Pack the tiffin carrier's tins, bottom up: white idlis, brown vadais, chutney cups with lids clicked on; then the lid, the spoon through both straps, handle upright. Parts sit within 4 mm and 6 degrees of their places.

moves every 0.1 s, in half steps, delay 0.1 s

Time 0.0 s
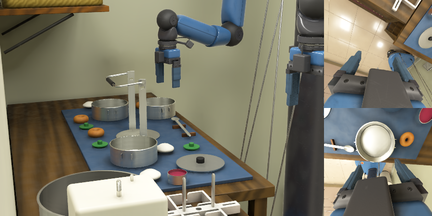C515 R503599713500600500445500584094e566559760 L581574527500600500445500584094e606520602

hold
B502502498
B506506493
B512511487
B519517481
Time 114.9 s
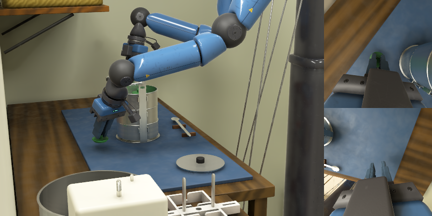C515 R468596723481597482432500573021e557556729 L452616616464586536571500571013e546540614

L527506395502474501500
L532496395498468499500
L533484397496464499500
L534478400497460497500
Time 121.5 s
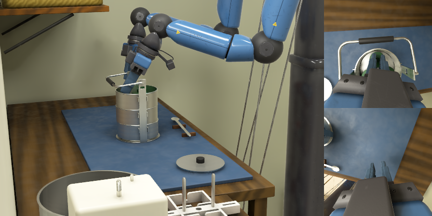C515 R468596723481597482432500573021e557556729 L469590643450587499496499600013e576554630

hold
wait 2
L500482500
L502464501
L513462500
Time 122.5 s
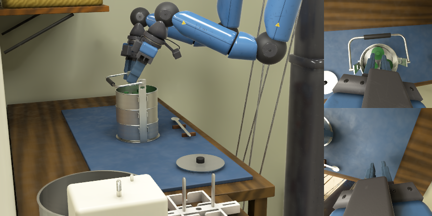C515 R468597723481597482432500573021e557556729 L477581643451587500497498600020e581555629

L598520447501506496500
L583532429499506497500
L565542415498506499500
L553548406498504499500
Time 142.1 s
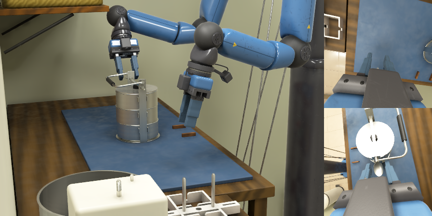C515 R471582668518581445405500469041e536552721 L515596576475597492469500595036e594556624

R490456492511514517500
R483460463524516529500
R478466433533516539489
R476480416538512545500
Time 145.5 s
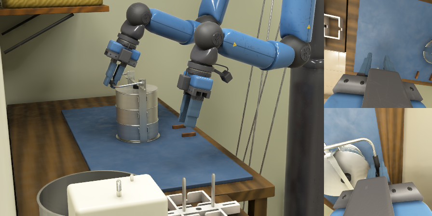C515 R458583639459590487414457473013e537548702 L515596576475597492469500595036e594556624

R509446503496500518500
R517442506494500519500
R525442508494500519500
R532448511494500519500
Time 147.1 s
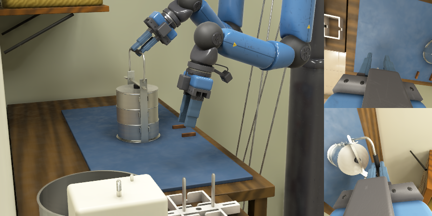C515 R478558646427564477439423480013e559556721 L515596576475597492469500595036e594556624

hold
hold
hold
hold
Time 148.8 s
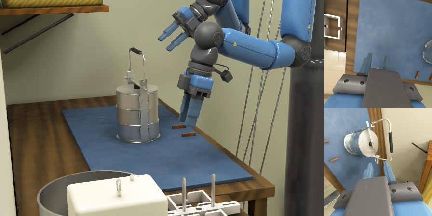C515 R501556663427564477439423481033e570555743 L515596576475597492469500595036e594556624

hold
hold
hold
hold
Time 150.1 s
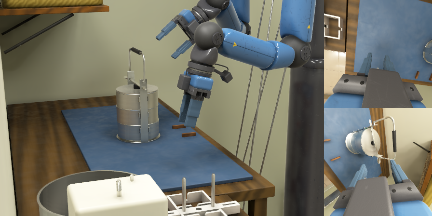C515 R502558664427564477439423481070e570555745 L515596576475597492469500595036e594556624

done
